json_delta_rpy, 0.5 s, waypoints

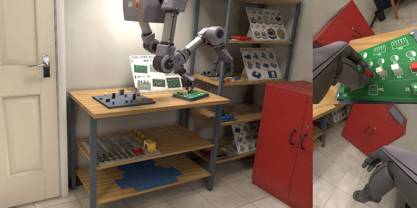R 313 -288 283, -21 -5 -98, 98 0 -21, 60, tips 15 9 125, 24 84 126, 5 84 125, -14 85 122, -36 84 110. L 537 268 41, 4 -5 -100, -68 73 -7, 0, tips 14 -38 124, 21 -56 126, 5 -45 63, -12 -43 56, -28 -41 51. Base. Camera -836 -1557 564, 49 83 -27, 87 -50 6

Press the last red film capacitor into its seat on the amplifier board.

{"right": {"position": {"x": 0.1, "y": 0.8, "z": 0.1}, "rotation": {"roll": 0.0, "pitch": -0.1, "yaw": 0.0}, "thumb": {"thumb_x": 0.1, "thumb_y": -0.4, "thumb_z": 0.0}, "index": {"index_x": 0.1, "index_y": 0.2, "index_z": 0.0}, "middle": {"middle_x": 0.0, "middle_y": -0.6, "middle_z": 0.0}, "ring": {"ring_x": -0.5, "ring_y": 0.7, "ring_z": 0.0}, "little": {"little_x": 0.1, "little_y": -0.1, "little_z": 0.1}}, "left": {"position": {"x": -0.2, "y": 0.0, "z": 0.4}, "rotation": {"roll": 0.1, "pitch": 0.2, "yaw": 0.0}, "grip": 0.06, "thumb": {"thumb_x": -0.4, "thumb_y": 5.3, "thumb_z": 0.2}, "index": {"index_x": 0.2, "index_y": -4.9, "index_z": 0.2}, "ring": {"ring_x": 0.1, "ring_y": 0.0, "ring_z": -0.1}, "little": {"little_x": 0.2, "little_y": -0.1, "little_z": 0.0}}, "base": {"forward": -0.2, "left": -0.1, "turn_left": 0.0}}
